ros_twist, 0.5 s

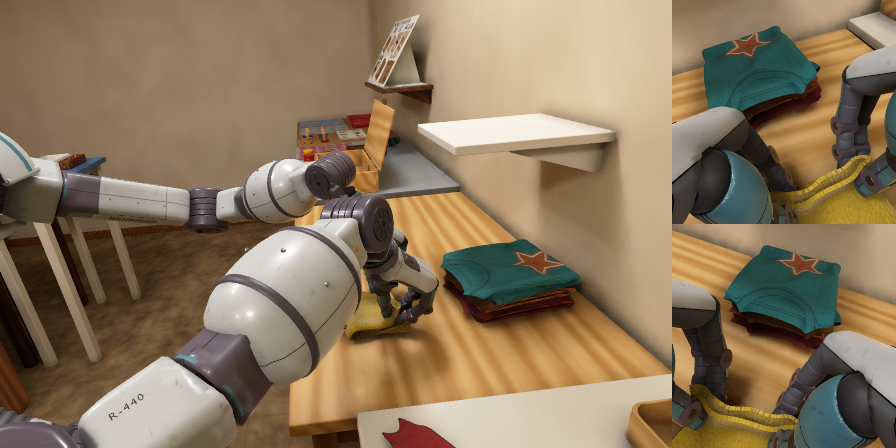R 884 18 44, -19 30 -94, 98 4 -18, 4, tips 22 45 153, 30 70 155, 6 70 154. L 875 109 43, -16 -32 -93, -98 -4 18, 2, tips 20 -46 154, 30 -69 155, 6 -68 155. Base. Camera 753 -588 493, 5 92 -40, 99 -9 -7

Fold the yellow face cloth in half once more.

right_twist: {linear: {x: 0.014, y: 0.001, z: 0.003}, angular: {x: -0.01, y: -0.08, z: 0.00}}
right_gripper: {position: 0.012}
right_thumb: {thumb_x: -0.001, thumb_y: -0.012, thumb_z: 0.000}
right_index: {index_x: 0.000, index_y: 0.011, index_z: 0.000}
right_middle: {middle_x: -0.001, middle_y: 0.011, middle_z: 0.001}
left_twist: {linear: {x: 0.012, y: -0.001, z: 0.003}, angular: {x: 0.02, y: -0.07, z: 0.00}}
left_gripper: {position: 0.010}
left_thumb: {thumb_x: 0.002, thumb_y: 0.016, thumb_z: -0.001}
left_index: {index_x: 0.000, index_y: -0.019, index_z: -0.002}
left_middle: {middle_x: 0.000, middle_y: -0.019, middle_z: -0.001}
cmd_vel: {linear: {x: 0.000, y: 0.000}, angular: {z: 0.000}}
